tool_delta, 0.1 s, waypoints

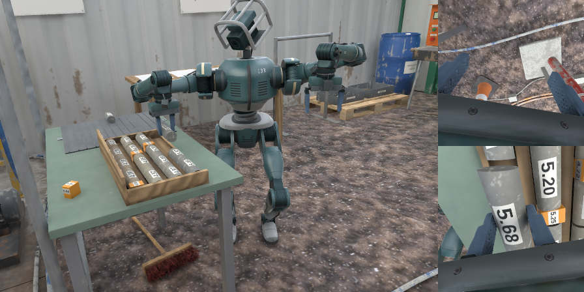R -230 412 1234, -1 100 1, -89 0 -45, 42. L 377 344 1206, 0 100 0, 100 0 0, 110. Base. Camera 507, -2 37 93, 100 5 0

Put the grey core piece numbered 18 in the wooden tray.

R500500501500501500490 L500500500 B500500500
